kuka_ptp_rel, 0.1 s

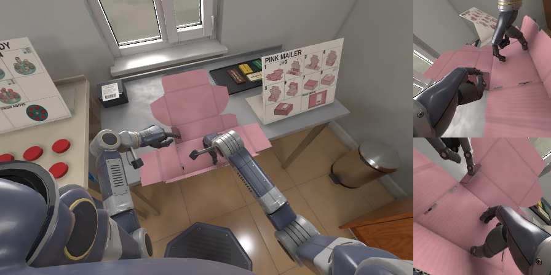R joints -6 20 -39 86 4 -70 16, 446 58 780, -6 -4 -100, 86 51 -7, 68, tips 15 6 125, 24 88 126, 6 88 125, -10 40 66, -21 39 60. L joints 20 1 13 103 47 -83 -66, 429 245 819, 20 -15 -97, -78 58 -25, 0, tips 33 -79 94, 29 -109 122, 5 -40 64, -10 -38 59, -22 -38 55. Torso joints 580. Base. Head 10 57. Camera 99 12 1429, 54 10 -83, 18 -98 0

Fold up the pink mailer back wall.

R: PTP_REL {A1 0.00, A2 0.04, A3 0.01, A4 -0.08, A5 0.05, A6 0.03, A7 -0.02}
R: GRIP(70.7)
L: PTP_REL {A1 1.86, A2 0.68, A3 1.83, A4 -1.13, A5 1.90, A6 -2.17, A7 -2.60}
